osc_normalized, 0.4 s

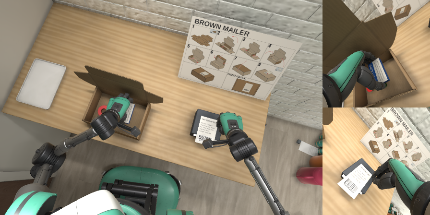R 426 -339 993, 0 0 -100, 99 10 0, 0, tips 14 42 123, 22 51 126, 4 49 125, -13 50 122, -27 53 109. L 442 38 969, -1 1 -100, -99 15 1, 80, tips 15 -1 124, 21 -96 125, 4 -96 125, -13 -96 122, -28 -92 108. Base. Camera 244 -129 1874, 25 3 -97, 12 -99 0

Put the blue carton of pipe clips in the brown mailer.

[0.000, 0.000, 0.000, 0.000, 0.000, 0.000, 1.00, 0.000, 0.000, 0.000, 0.000, 0.000, 0.000, 0.000, 0.000, 0.000, 0.000, 0.000, 0.000, 0.000, 0.000, 0.000, -0.007, -0.046, -0.121, 0.000, 0.000, 0.000, -0.36, 0.000, 0.000, 0.000, 0.000, 0.000, 0.000, 0.000, 0.000, 0.000, 0.000, 0.000, 0.000, 0.000, 0.000, 0.000, 0.000, 0.000, 0.000]
